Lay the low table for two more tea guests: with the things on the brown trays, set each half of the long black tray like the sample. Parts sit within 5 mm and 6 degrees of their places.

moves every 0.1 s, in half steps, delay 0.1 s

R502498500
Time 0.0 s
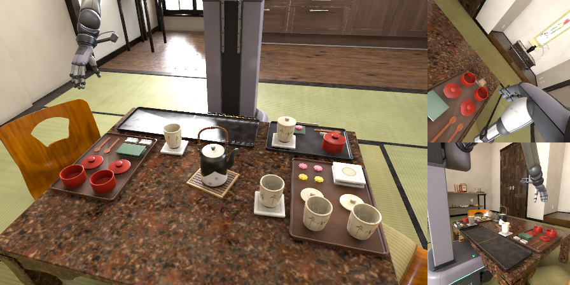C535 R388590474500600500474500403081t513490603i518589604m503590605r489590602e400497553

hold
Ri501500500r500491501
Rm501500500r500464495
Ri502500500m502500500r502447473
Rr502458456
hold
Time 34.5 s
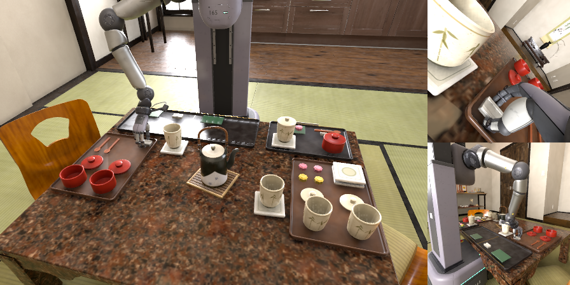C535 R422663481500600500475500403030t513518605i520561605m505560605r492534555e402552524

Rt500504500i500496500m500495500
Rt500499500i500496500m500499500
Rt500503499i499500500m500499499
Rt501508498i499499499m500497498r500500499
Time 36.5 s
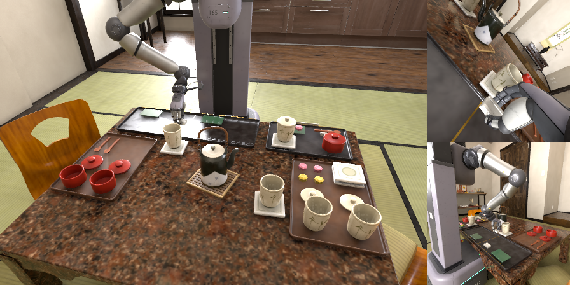C535 R465650504500600500475500403024t513521604i520558605m505557606r492535548e410566523

R648506532e604598479
R648506530e614592486
R648508530e621584493
R648510530e626576502
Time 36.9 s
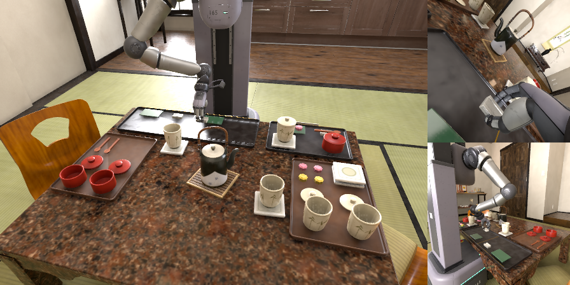C535 R488651509500600500475500403024t513521604i520558605m505557606r492536547e427581520

R648512530e632566508
R646514530e635556514
R640518527e633544518
R620520525e615530521
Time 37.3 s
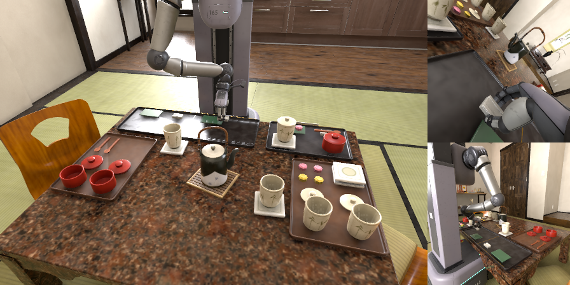C535 R511653514500600500474500403024t513521604i520558605m505557606r492536547e449591522

R593520519
R559516513500498498500
R533514507
R516508503
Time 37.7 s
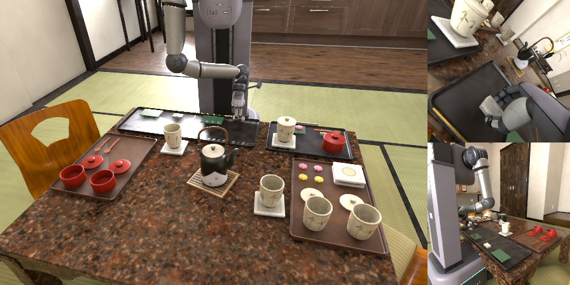C535 R526657517500600500475500403024t513521604i520558605m505557606r492536547e460593524

Rt499510498m500494498
R502500500500500500500
hold
R500500500
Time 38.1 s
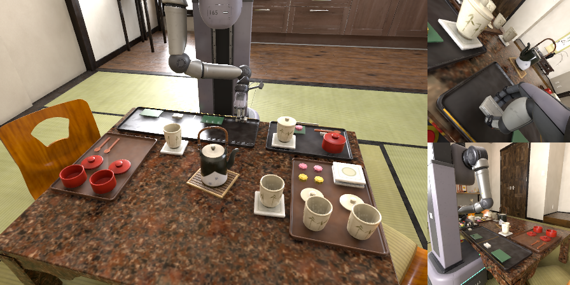C535 R527657517500600500475500403024t512521604i520557605m505557606r492536547e461593525

hold
R500502498
R500516498
R502528498500498500500
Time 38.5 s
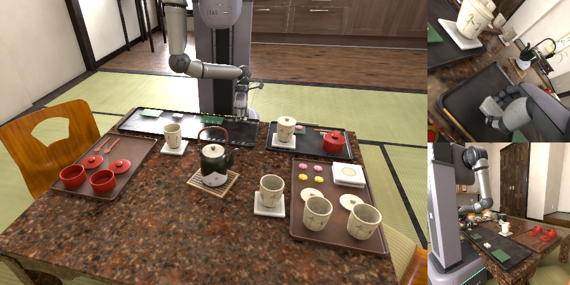C535 R527658517500600500475500403024t512521604i520557605m505557606r492536547e461593525

R502532500t502511498
R500528500
hold
R500508500
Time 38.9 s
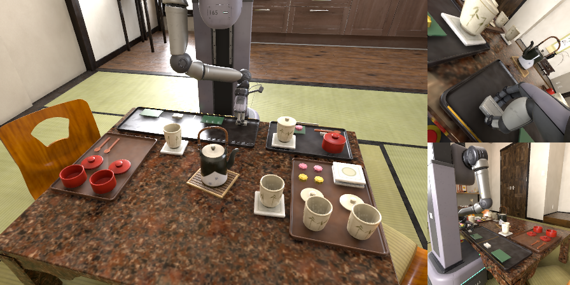C535 R527663517500600500476500403024t512521605i520558605m505557606r492536547e463593525

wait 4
Rt500508498i499497499m500496498
Rt500503500i500499500m500499500
Rt500499500i500501500m500501500
Rt500498500i500502500m500502500
Rt500497500i500503500m500503500
Rt500496500i500504500m500504500
Rt500495500i500504500m500505500r500499504
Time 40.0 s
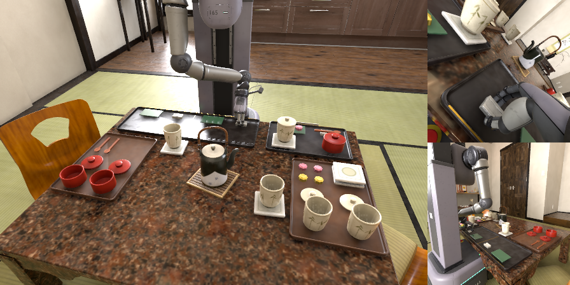C535 R527663517500600500476500403031t512518605i520561605m505561606r492536547e463593525

Rm500503500r500498505
Rt500498500r500498505
Rr500499504
R500496500r500500503
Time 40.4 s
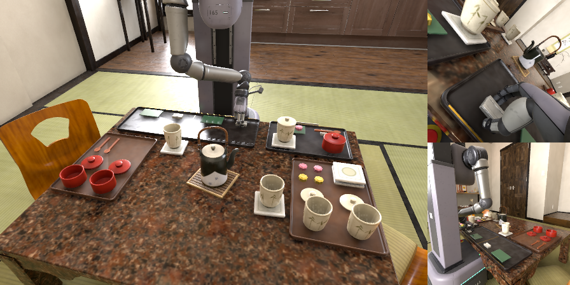C535 R527663517500600500476500403037t512514605i520564605m505564605r492534552e463593525

R500480500
R500464500
R500466498r500500501
R500478500
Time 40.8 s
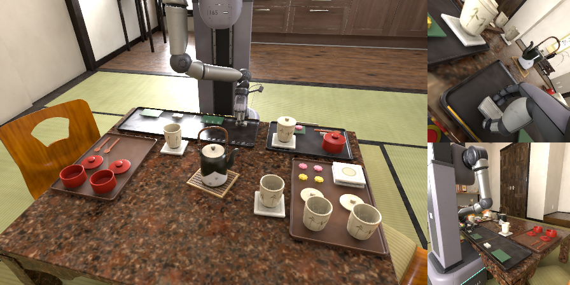C535 R527660517500600500476500403037t512514605i520564605m505564605r492534555e462593524

R500490500
R500496500
hold
hold
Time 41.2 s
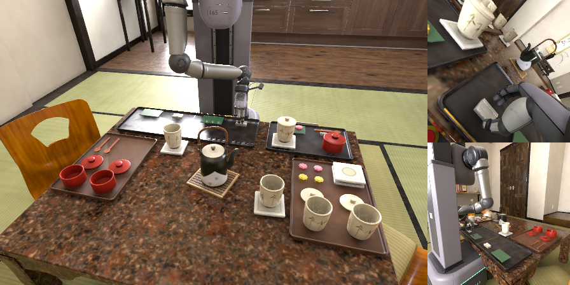C535 R527658517500600500476500403037t512514605i520564605m505564605r492534556e462593524

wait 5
R480490494500506500500t500506500i500495500m500494500e482500504
R457480488500514500500e460498502
R422474479500524500500t500506500i500495500m500494500e432492502
R392472470500534500500t500505500i500495500m500496500e412486500
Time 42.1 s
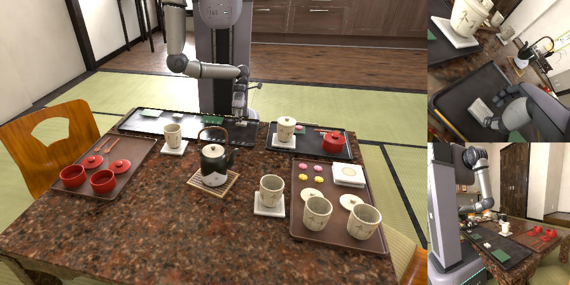C535 R522655516500600500470500405027t512519605i520559605m505558606r492534556e456593524

R371474464500542502500t501504499i500498500m500497499e397478503
R361476461500546502500t500502500i500498500m500499500e393470504
R355480461500548502500t500504499i500499500m500498499e393462508
R355484461500548500500t500499500i500500501m499500500e395456510
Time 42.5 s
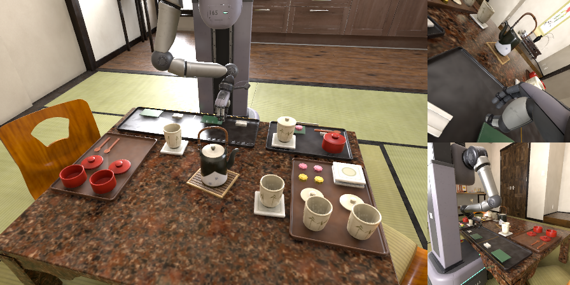C535 R497651509500600501446501416019t513524604i520556605m505555605r492534556e440588524

R353488460500548500500t500499500i500499500m500500501e398450515
R353492460500548500500t500499500m500501500e404446515
R353494460498548502500e410442516
R353496460498548502500e418440517
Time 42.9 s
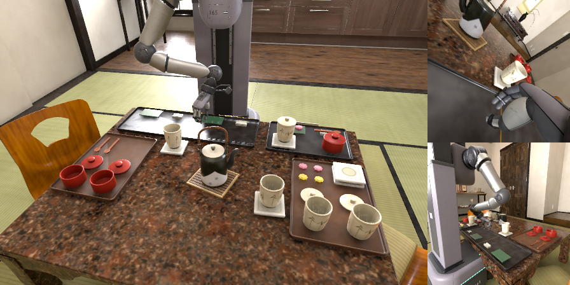C535 R477650503501600501428501431020t513523604i520555605m505556605r492534556e424580526

R353498460500548502500e424436515
R353498460500550502500e432436516
R353498460500550500500e439434512
R353496460500550500500e445436511
